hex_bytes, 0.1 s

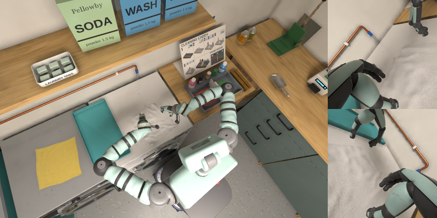R 70 1140 448, -4 100 1, -87 -4 49, 50, tips 12 8 104, 18 70 105, 4 71 105. L -85 1137 385, 0 100 2, 32 2 -95, 50, tips 13 -8 104, 18 -70 105, 3 -70 105. Base. Camera 1234, 4 92 39, 100 -4 0

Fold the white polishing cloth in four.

7EE8287FB8187F58AE6148008008008008008008008008007D58477F77E97EF72F608800800800800800800800800800800800800
